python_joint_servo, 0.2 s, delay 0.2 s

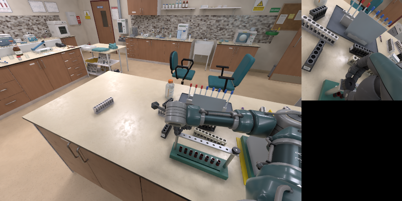R joints 66 79 -72 130 49 -105 114, 415 -358 188, 1 0 -100, 38 -93 0, 20, tips 13 29 124, 24 63 125, 6 63 124, -10 43 56, -22 42 51. Torso joints 900. Base. Head -29 35. Camera 129 -48 658, 71 -39 -58, -48 -88 0
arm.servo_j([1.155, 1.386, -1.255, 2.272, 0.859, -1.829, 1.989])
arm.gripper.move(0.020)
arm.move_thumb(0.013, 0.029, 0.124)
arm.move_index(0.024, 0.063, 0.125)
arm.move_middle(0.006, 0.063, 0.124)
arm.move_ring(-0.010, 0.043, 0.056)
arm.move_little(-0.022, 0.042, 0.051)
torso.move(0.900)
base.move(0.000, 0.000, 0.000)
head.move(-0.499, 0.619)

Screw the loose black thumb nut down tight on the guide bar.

arm.servo_j([1.164, 1.358, -1.257, 2.250, 0.875, -1.874, 2.021])
arm.gripper.move(0.005)
arm.move_thumb(0.018, 0.042, 0.120)
arm.move_index(0.023, 0.057, 0.123)
arm.move_middle(0.006, 0.059, 0.123)
arm.move_little(-0.021, 0.041, 0.052)
head.move(-0.497, 0.617)
